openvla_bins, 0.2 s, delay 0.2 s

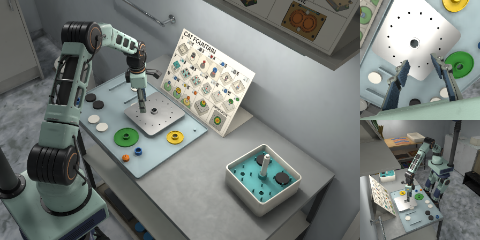R -157 -72 1624, 5 69 72, 5 72 -69, 59. Base. Camera 1205, -1 -69 -72

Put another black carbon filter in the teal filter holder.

93 122 139 128 131 134 110 128 128 128
